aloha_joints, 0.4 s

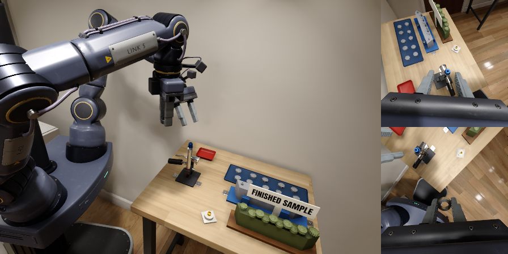R joints -7 34 52 69 -38 105 -158, 432 -35 344, 0 0 -100, 52 -85 0, 27. L joints 9 7 19 106 0 40 142, 484 140 258, 45 -41 -79, -68 -74 0, 44. Torso joints 488. Base. Camera 535 -544 606, -6 88 -48, 99 11 9
[0.157, 0.120, 0.329, 1.857, 0.000, 0.691, 2.471, 0.40, -0.115, 0.597, 0.915, 1.210, -0.670, 1.827, -2.766, 0.25, 0.488, 0.000, 0.000, 0.000]

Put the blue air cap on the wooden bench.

[0.081, 0.260, 0.309, 1.872, -0.128, 0.573, 2.589, 0.30, -0.117, 0.597, 0.915, 1.208, -0.670, 1.828, -2.766, 0.00, 0.488, 0.000, 0.000, 0.000]
